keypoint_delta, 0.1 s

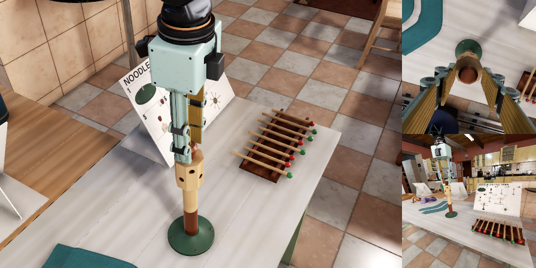R -24 530 558, 0 100 0, 36 0 93, 50. Camera 856, 0 67 74, 100 0 0

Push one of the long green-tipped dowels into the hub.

R512475512510500504489500494
